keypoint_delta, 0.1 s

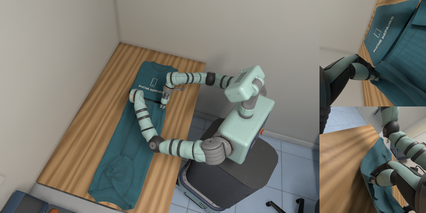R 80 1168 780, -12 99 7, -40 2 -91, 0, tips 15 43 104, 18 54 105, 4 45 106. L -117 1167 836, -37 93 7, -16 1 -99, 0, tips 12 -33 106, 18 -45 106, 3 -43 107. Base. Camera 2061, 4 83 55, 100 -5 0

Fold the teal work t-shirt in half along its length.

R492475475504498511504500511t502523488i499484494m500490495 L494475476500501506502498515t502479493i498511496m501508496 B500500500
